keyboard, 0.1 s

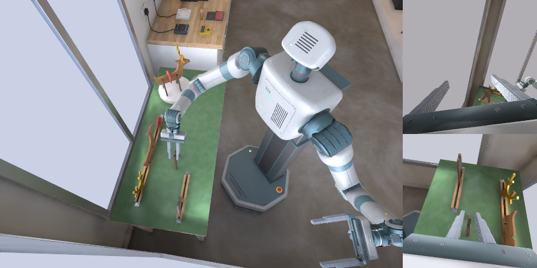R -204 1190 515, -8 87 -49, -99 0 16, 32. L 372 874 49, -99 7 -12, -13 -34 93, 128. Base. Camera 1340, -3 87 48, 100 4 0

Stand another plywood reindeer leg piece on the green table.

R> d6 r6 s22
